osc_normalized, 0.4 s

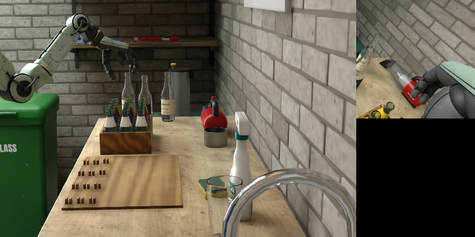R 702 -338 1175, 16 -18 -97, 66 -71 24, 65, tips 19 14 149, 31 98 150, 8 98 150, -14 49 80. Base. Camera -1303 -1178 1466, 93 29 -22, 29 -96 -1

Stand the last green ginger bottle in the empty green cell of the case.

done
